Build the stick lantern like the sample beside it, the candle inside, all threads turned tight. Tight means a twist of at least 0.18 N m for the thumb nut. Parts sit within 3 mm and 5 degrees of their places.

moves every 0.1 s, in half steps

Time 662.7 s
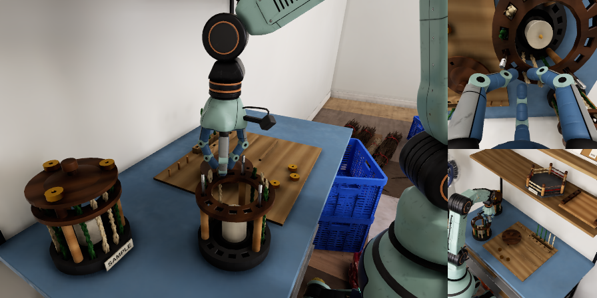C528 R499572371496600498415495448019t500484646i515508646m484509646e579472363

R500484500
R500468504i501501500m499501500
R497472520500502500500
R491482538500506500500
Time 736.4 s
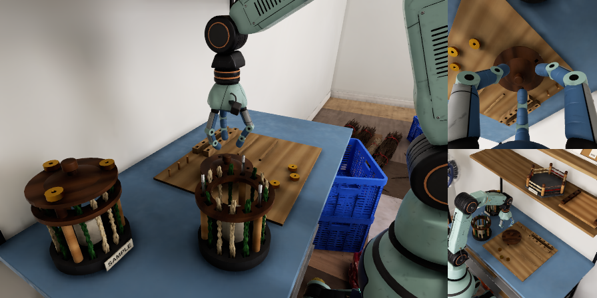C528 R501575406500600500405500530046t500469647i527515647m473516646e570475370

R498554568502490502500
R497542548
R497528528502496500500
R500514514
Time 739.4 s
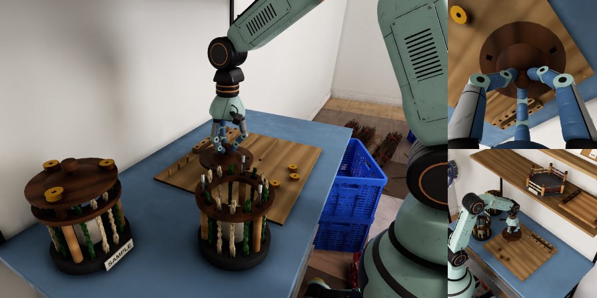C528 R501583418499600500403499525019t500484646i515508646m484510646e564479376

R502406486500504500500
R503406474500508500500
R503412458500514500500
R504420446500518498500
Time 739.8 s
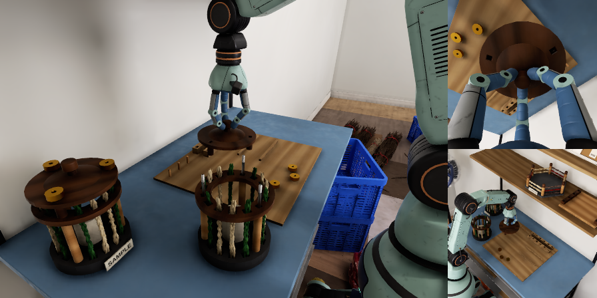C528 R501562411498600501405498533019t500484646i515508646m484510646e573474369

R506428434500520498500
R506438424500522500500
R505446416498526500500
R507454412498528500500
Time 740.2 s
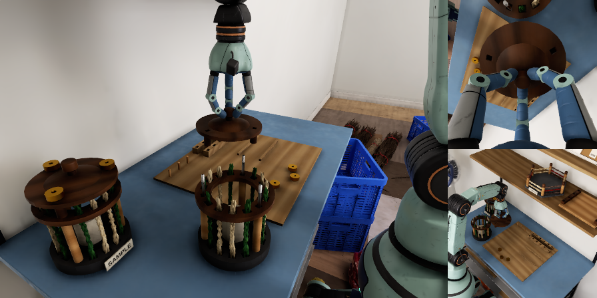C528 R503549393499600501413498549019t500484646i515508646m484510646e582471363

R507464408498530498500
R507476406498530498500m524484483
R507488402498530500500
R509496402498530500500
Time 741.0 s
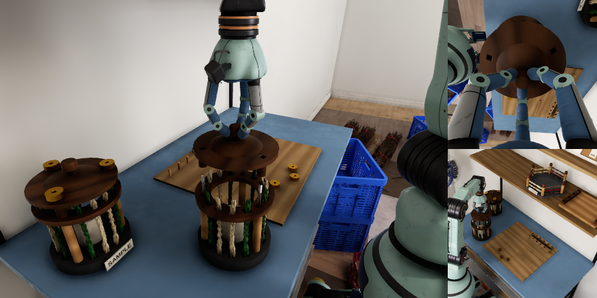C528 R505546358499600501438499579019t500484646i515508646m484509646e591470362

R502504484
hold
hold
hold
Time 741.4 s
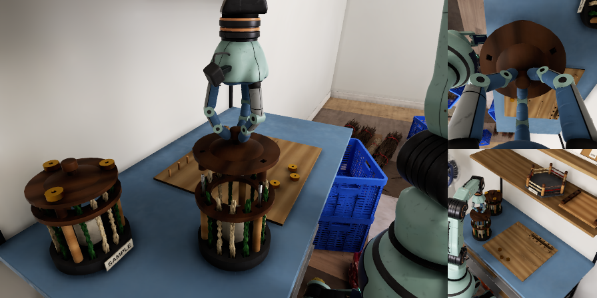C528 R505546356499600500439499580019t500484646i515508646m484509646e591470363

R498508500500500498500
R498518498
R498520498
R500518498
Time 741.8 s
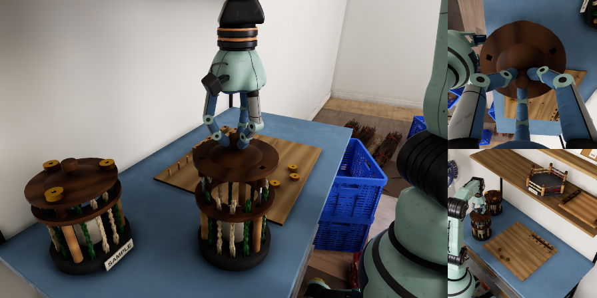C528 R505550356500600500439500580019t500484646i515508646m484509646e590470363

R500522500
R498530500
R500538500
R500540500
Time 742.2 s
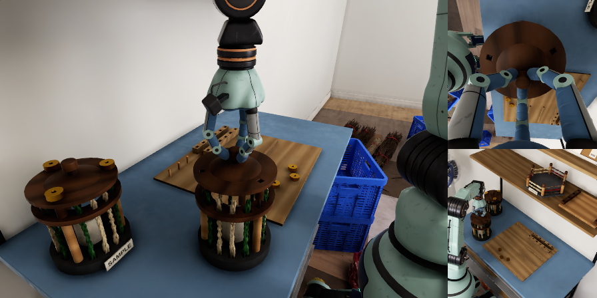C528 R505557356500600500439500580019t500484646i515508646m484509646e588470362

R500532500
R500520500
R500508500
R500502500
hold
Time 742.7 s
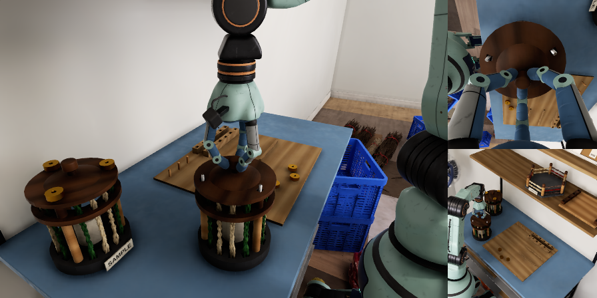C528 R505561356500600500439500580019t500483646i515508646m483509646e587470362

hold
Rt500510495i487492493m513491493
Rt500501500i499500500m501500500
R500502500t500498500i502501500m498501500
Rt500496500i503502500m497502500
Rt500489500i509505500m491505500
Rt500488500i510506500m490506500
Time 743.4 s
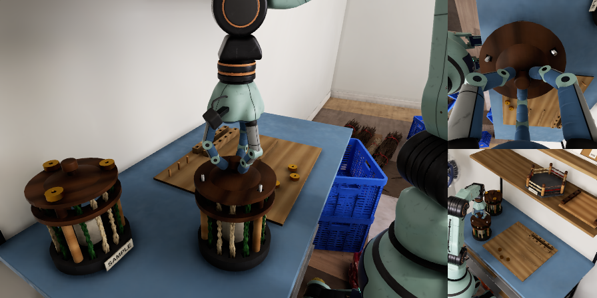C528 R505561356500600500439500580030t500477646i519511646m479512646e587470362

Rt500492500i507504500m495503500
hold
R500490500
R500472500
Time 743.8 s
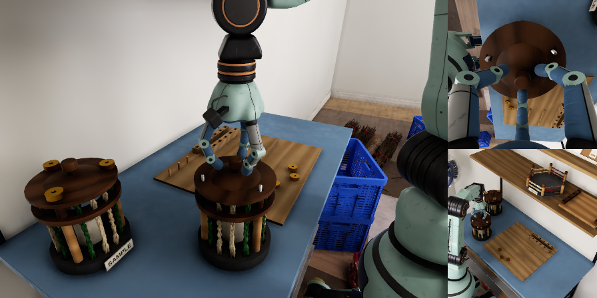C528 R505560356500600500439500580045t500470646i526515647m474515646e587470362

R502464502500498500500t500502499i497498499m503499499
R504468506500494498500t500507498i491495497m508495497
R508478514500484498500t500502499i497498499m503498499
R515490526500470500500t500506499i492496498m508496498
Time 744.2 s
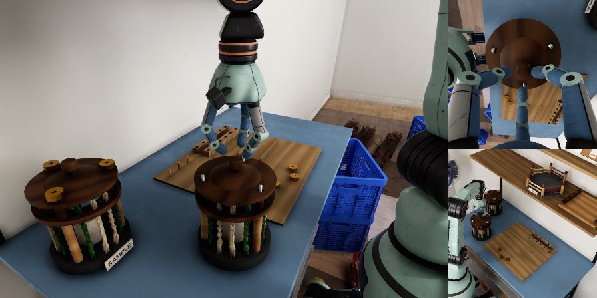C528 R506554358500600500435500576034t500474645i521512645m479512645e590470362

R523496537500458500500t500497502i505503502m496502502
R527498547500446500500i505503502m495503502
R530504551500440500500t500496501
R532514553500440500500
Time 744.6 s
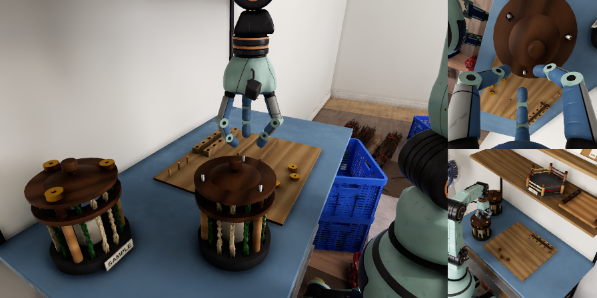C528 R512554367500600500411500546041t500471647i524514646m476514646e595469361

R530524551502440500500
R530536553502438500500
R532548553500438500500
R532556551500440500500
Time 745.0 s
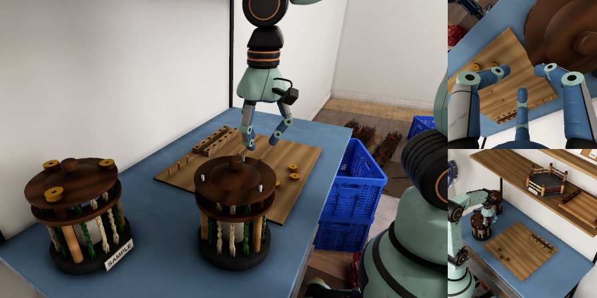C528 R518561379499600500400499501042t500471646i525514647m475514646e598469359

R532562551502438500500
R532564553502438500500
R532564553500440500500
R532564553500438500500
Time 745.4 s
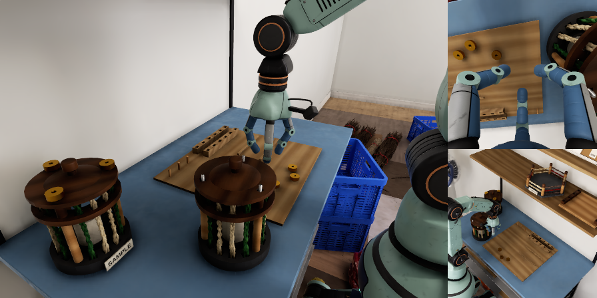C528 R526575390500600500410499457042t500471646i525514647m475514646e593469358

R530562551502438500500
R532564551502438500500
R529564547502444500500
R523562541502452500500
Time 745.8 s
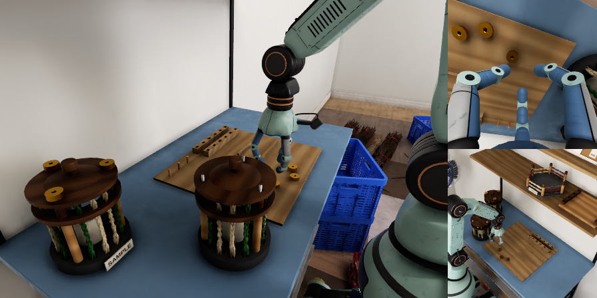C528 R532589401500600500437500422042t500471646i525514647m475514646e585470361

R517556529502466500500
R508546514502482500500
R502532504
hold
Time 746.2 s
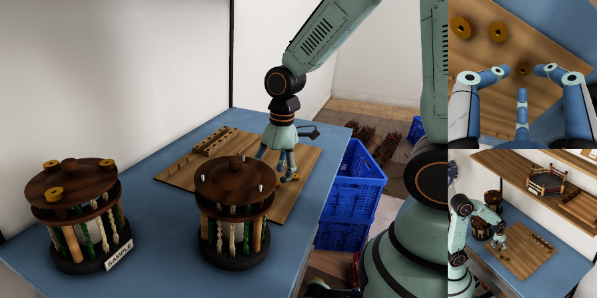C528 R535599405500600500451500413042t500471646i525514647m475514646e579472367

R500502500
hold
hold
R500514500500500502500
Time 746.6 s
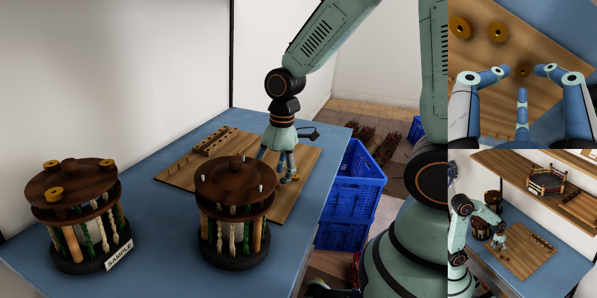C528 R535600405500600501451501413042t500471646i525514647m475514646e578472367

R500528498
R500532498
R500528500
R500518500
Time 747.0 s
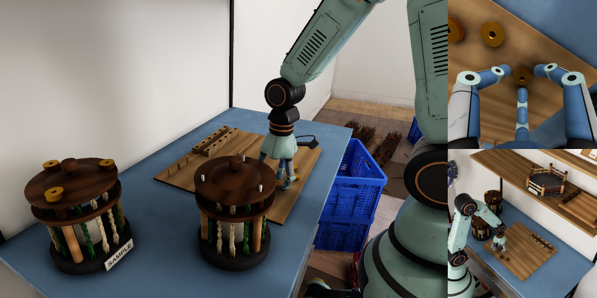C528 R535606405499600501451500413042t500471646i525514647m475514646e574474370

hold
hold
Rt500505500i495497500m505497500
Rt500512500i490494500m510494500
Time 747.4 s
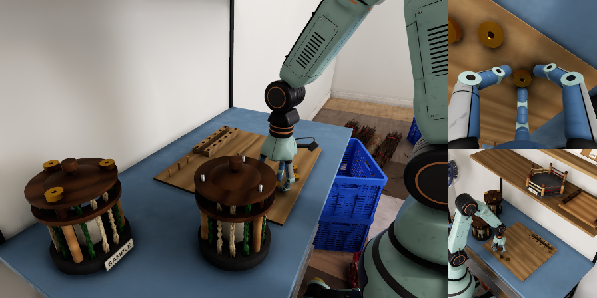C528 R535607405499600501451500413037t500474646i522513647m477513647e574474370

Rt500512500i490494500m510494500
Rt500503499i496497498m504498498
Rt500508496i488493494m511494494
Rt500515492i480489488m519489488
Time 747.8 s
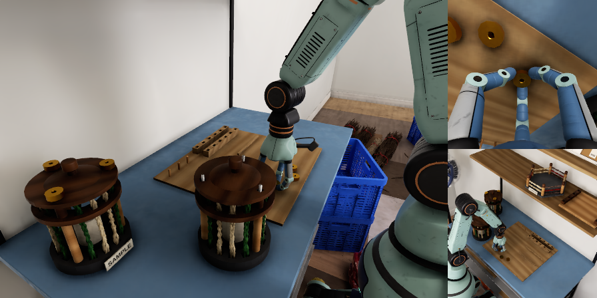C528 R535607405499600501451500413022t500481646i516509646m483509645e574474370

Rt500518491i477487486m522487487
hold
hold
R498480498500496500500t500518490i478487485m522487486
R494456494500492500500t500519490i477487485m523487486
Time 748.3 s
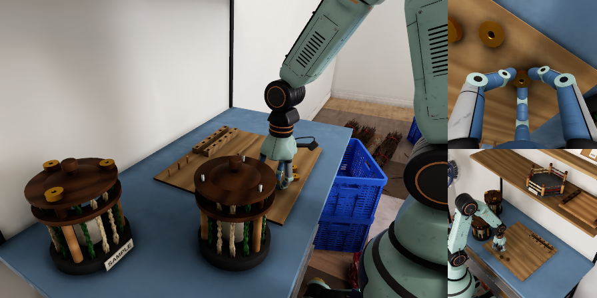C528 R534605405499600501452500412021t500482646i515509646m484509645e575474369

R480440485500480500500i477486485
R463434475500464500500m523486485
R449434466500450500500
R437430456498440500500
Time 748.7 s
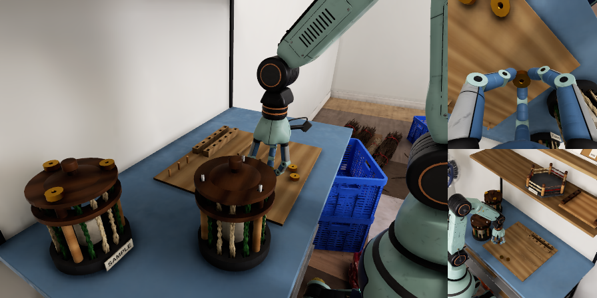C528 R527591400499600501475501403021t500482645i515509646m484509645e582471363

R433430452498434500500
R431430452500434500500
R431430452500434500500
R433430454498436500500
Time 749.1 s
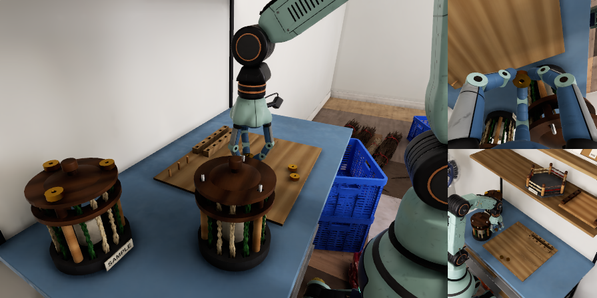C528 R512576390499600501525501403021t500482645i515509646m484509645e583471362

R435432452498434500500
R438438450500434500500
R444448444500434500500
R454464437498436500500t500519490i477490486m523484485
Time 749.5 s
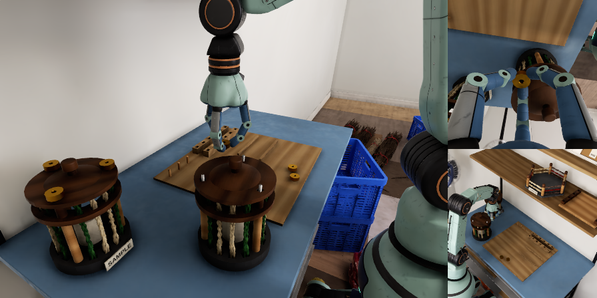C528 R498562378500600501569501427020t500482645i515506645m484510645e580472363

R464480427498436500500
R472490421498436500500
R480498419498438502500
R486506426498446502500
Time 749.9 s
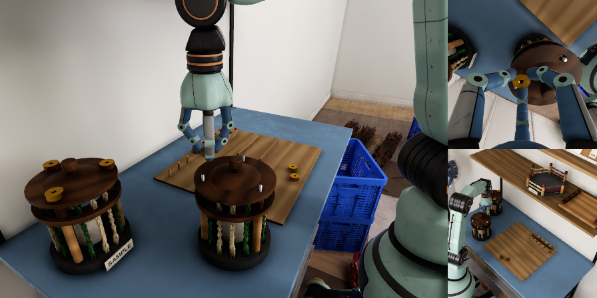C528 R492559362499600501595501468020t500482645i515507645m483510646e575473362

R490508446498460500500
R493506466500476500500i477490486m523483484
R498504484500488500500
hold
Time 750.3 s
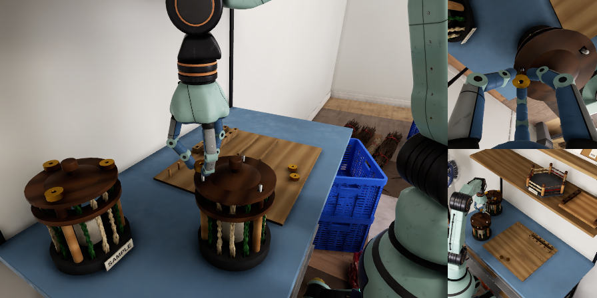C528 R490560353499600501599501489020t500482645i514508645m482509646e573473361

hold
R500500500498502500500
hold
hold
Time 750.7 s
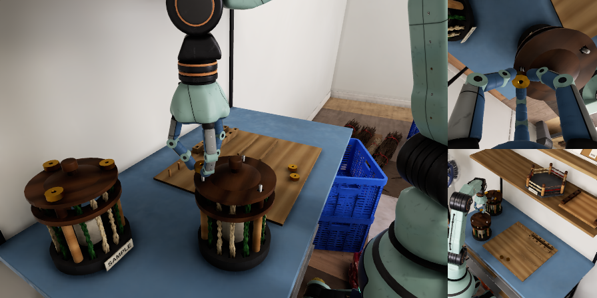C528 R490561353500600500599500488020t500482645i513508645m482508646e573473361

R500506504i480489487m525485484
R502512506
R502512504
R500510500
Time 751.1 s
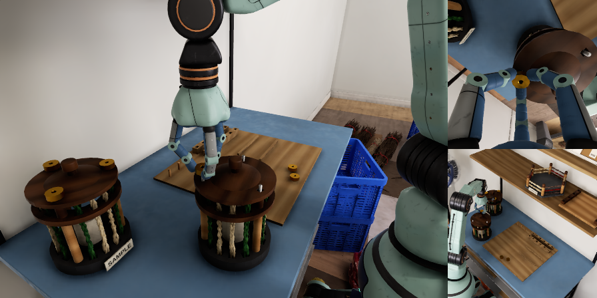C528 R490562354499600500599501488020t500482645i513508645m482508646e573473361

R500508500
R500508500
R500508500
R500506500
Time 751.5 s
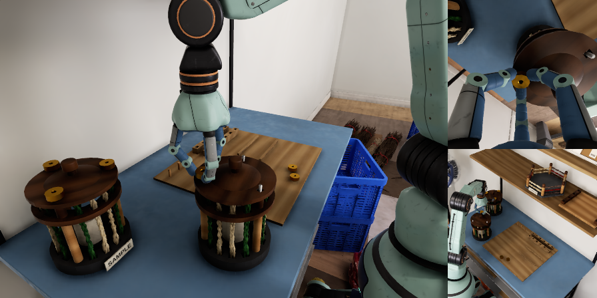C528 R490564354499600500599501488020t500482645i513508645m482508646e572474361

R500504500t499520489m526485483
R500502500500508500500
R500502500500548500500
R500502500502588500500
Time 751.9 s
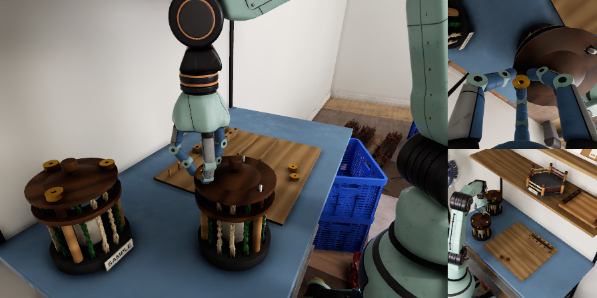C528 R490565354499600500596501473020t500482645i514508645m482509646e572474361

R500502500502606500500
R500502500500612500500t499519490i480489487
R498502500500610500500
R498502502500612500500
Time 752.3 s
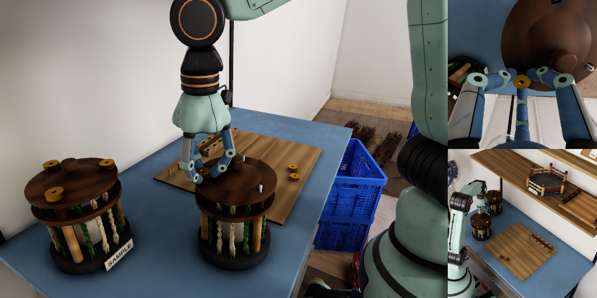C528 R490565353499600500547500412020t500483645i514508645m483510646e572473361

R498502502500612500500
R498502502500612500500
R498502502500610498500
R498502502500610498500
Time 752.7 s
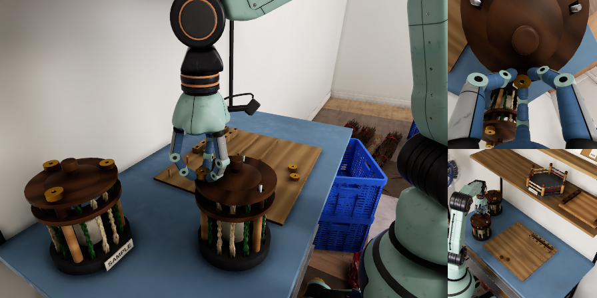C528 R490565353499600500466499406020t500483645i515508645m484511646e572473361

R498502504500612500500t499518491m524481483
R498502504502612500500
R498502504500612498500t499518490i477490487m524481482
R498502504500612500500
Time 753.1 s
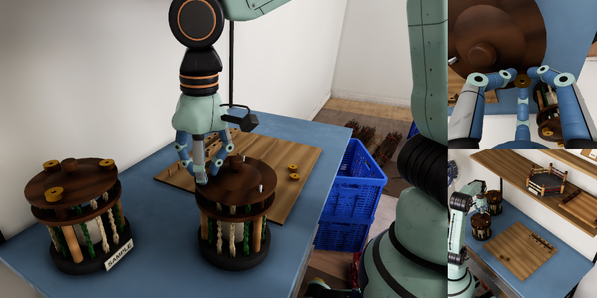C528 R490565353499600500407499462020t500483645i516507645m484511645e572474361

R500502504500612500500
R500502504500612500500t499518490i476492487m523480483
R500502504500612498500t499518490m522481484
R500502504500610498500t499519490m523480483
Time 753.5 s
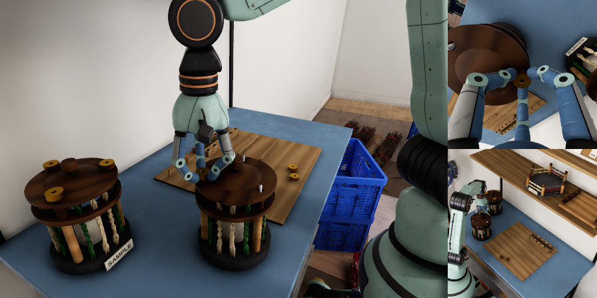C528 R490565353499600500410499544020t500482645i516508646m484510645e572474361

R502502504500610500500t499519490m522481483
R502502504502612500500
R502502504500614500500
R502502504500610500500
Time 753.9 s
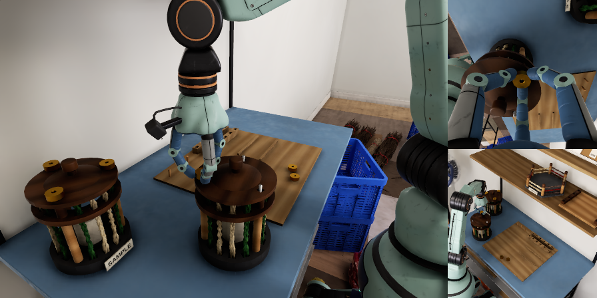C528 R490565353499600500472499596020t500482645i515508645m484509645e572474361

R504502502500612498500
R504502502500612498500
R504502502500610500500
R504502500500610500500t499515493i483494492m518486489
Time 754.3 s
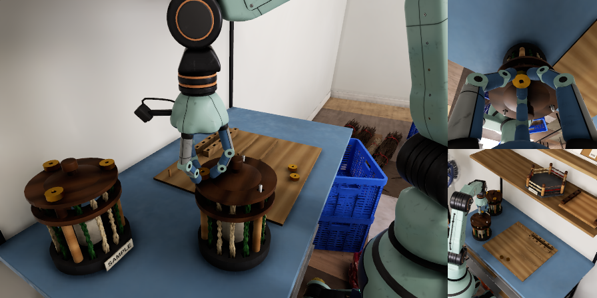C528 R490565353499600500553500585020t500482645i515508645m483509645e572474361

R502502500500612500500t500505498i494498498m506495497
R502502498500602498500t500499500i501500500m499500500
R502502498500564498500t500497500i503502500m498501500
Rt500497500m497501500
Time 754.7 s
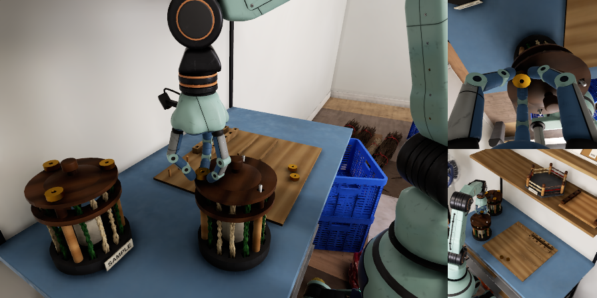C528 R490565353499600500595500532025t500480646i518508646m482511646e572474361

R500502498500504500500
Rm499500500
R500498500500492500500
R500492500500450500500
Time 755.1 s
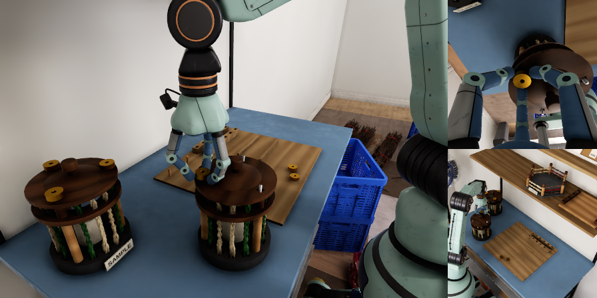C528 R490565353500600500595500532028t500478646i519510646m480511646e572474361

R500486500500406500500
R500488500500388500500
R500492500500384500500t500499500i502501500m500501500
R500496500500382500500t500498500i503502500m499501500
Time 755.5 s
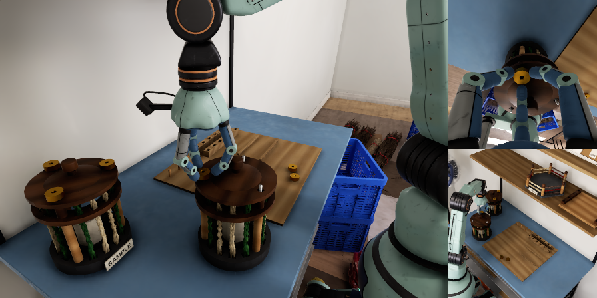C528 R490563353499600501545500589029t500477646i519510646m480511646e572473361

R500498500500380500500i503502501m499501501
R500500500498382500500
R500500500498382500500t500499501
R500498500500382500500
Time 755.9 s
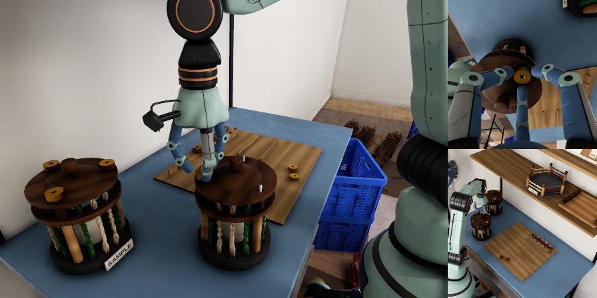C528 R490562353499600500458500591033t500475646i522512647m479512647e573473361

R500498500500384500500
R500500500500382500500
R500502500500380500500
R500500500500382500500
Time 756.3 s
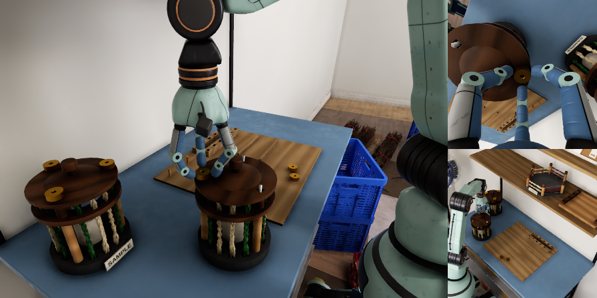C528 R490562353499600500403499525034t500475647i522512647m479512647e573473361

R500500500500382500500
R500500500500384500500
R500500500500384500500
R500500500500384500500
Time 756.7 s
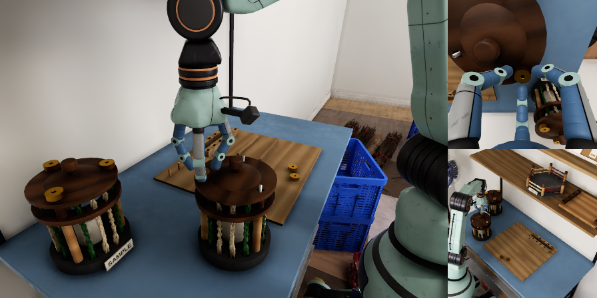C528 R490562353499600500420499440034t500475647i522512647m479512647e573473361

R500500500500384500500
R500500500500384500500
R500500500500382500500
R500500500500384500500
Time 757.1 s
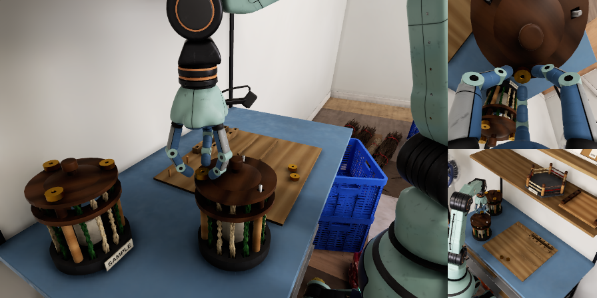C528 R490562353499600500496500400034t500475647i522512647m479512647e573473361

R500500500500382500500
R500502500500382500500
R500506500500382502500t500506500i495498500m505498500
R500510500500382502500
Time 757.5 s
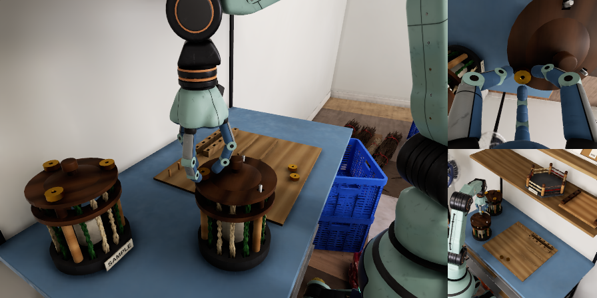C528 R490563353499600500575500434031t500476647i521512647m480512647e572473361

R500512500500392500500t500506500i495498500m505497500
R500508500500432500500t500506500i495497500m505497500
Rt500505498i495497498m506497498
Rt500513493i485491491m516491491
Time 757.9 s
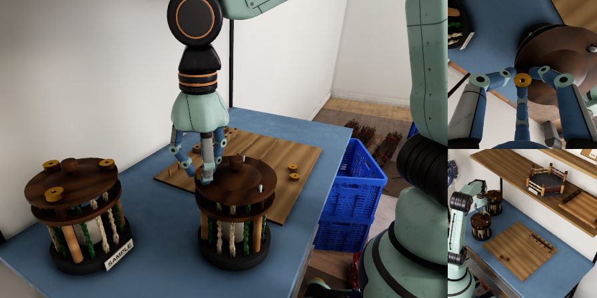C528 R490564353499600500598501481023t500481648i517510647m483510648e572474361

R500502500500500500500t500520488i477486484m525486483
Rt500521489i476486484m526486483
Rt500521489i476487484m526485482
R500500500500508500500
